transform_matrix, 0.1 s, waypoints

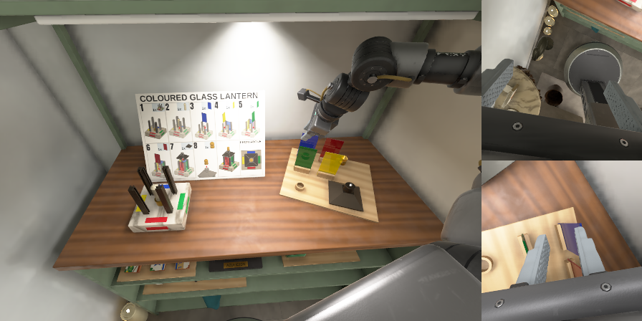R 548 -437 153, 47 -3 -88, 66 -64 38, 32. L 297 271 407, 16 7 -98, -13 -99 -9, 110. Base. Head -21 44. Camera 126 -31 539, 67 -26 -69, -37 -93 0
right matrix: 0.577 0.664 0.475 0.548 0.764 -0.645 -0.027 -0.437 0.288 0.379 -0.880 0.153; gripper: 0.032
left matrix: 0.978 -0.132 0.161 0.297 -0.144 -0.987 0.066 0.271 0.150 -0.088 -0.985 0.407; gripper: 0.110
base: 0.000 0.000 0.000
head: -0.374 0.763

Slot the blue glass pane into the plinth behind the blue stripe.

right matrix: 0.609 0.690 0.391 0.561 0.752 -0.660 -0.007 -0.472 0.253 0.298 -0.920 0.143
left matrix: 0.978 -0.132 0.162 0.298 -0.145 -0.987 0.075 0.272 0.150 -0.097 -0.984 0.408
base: -0.001 0.000 0.000
head: -0.372 0.763
